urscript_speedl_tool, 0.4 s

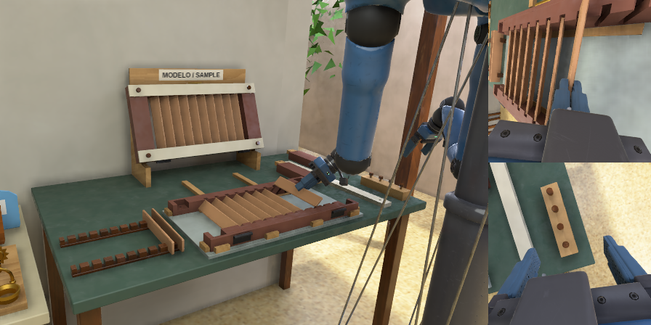R 675 377 1466, -22 85 47, 90 0 43, 94. L 225 493 1323, -75 66 -6, 59 71 38, 6. Base. Camera 558, 2 30 96, 100 -5 0

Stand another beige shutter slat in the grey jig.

speedl(in_tool([0.000, 0.000, 0.000, 0.00, 0.00, 0.00]), a=5) # right
rq_move(0) # right
speedl(in_tool([-0.026, 0.001, 0.062, 0.00, 0.00, 0.00]), a=5) # left
rq_move(255) # left
set_base([0.000, 0.000, 0.000])
